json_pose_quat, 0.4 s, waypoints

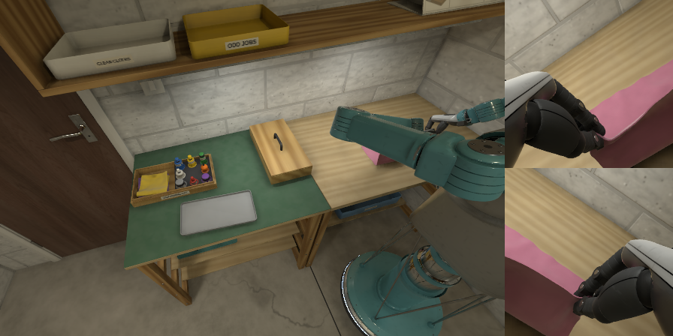R 439 -211 903, -1 21 -98, 100 0 -1, 0, tips 15 42 125, 22 50 126, 4 46 124. L 441 -5 899, 0 -20 -98, -100 0 0, 0, tips 13 -40 125, 21 -49 125, 5 -49 126. Base. Camera -118 705 1609, 65 -13 -75, -26 -96 -6
{"right": {"position": [0.439, -0.211, 0.903], "rotation": [0.078, -0.704, -0.702, -0.072], "gripper": 0.000, "thumb": [0.015, 0.042, 0.125], "index": [0.022, 0.050, 0.126], "middle": [0.004, 0.046, 0.124]}, "left": {"position": [0.441, -0.005, 0.899], "rotation": [0.074, 0.703, -0.704, 0.071], "gripper": 0.000, "thumb": [0.013, -0.040, 0.125], "index": [0.021, -0.049, 0.125], "middle": [0.005, -0.049, 0.126]}, "base": [0.000, 0.000, 0.000]}

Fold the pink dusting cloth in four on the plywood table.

{"right": {"position": [0.466, -0.215, 0.881], "rotation": [0.079, -0.704, -0.702, -0.074], "thumb": [0.018, 0.067, 0.114], "index": [0.019, 0.033, 0.118], "middle": [0.005, 0.041, 0.122]}, "left": {"position": [0.470, -0.008, 0.879], "rotation": [0.073, 0.700, -0.707, 0.072], "thumb": [0.017, -0.067, 0.113], "index": [0.019, -0.033, 0.117], "middle": [0.005, -0.040, 0.121]}}
